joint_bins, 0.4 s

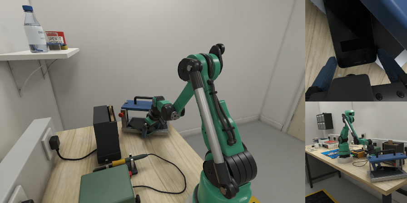R joints 43 35 143 3 69 -25, 295 -265 800, 29 -20 -94, -34 -94 10, 76. Camera 40 256 1184, 40 -84 -38, -90 -43 0

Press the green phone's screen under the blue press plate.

109 111 117 113 138 154 255
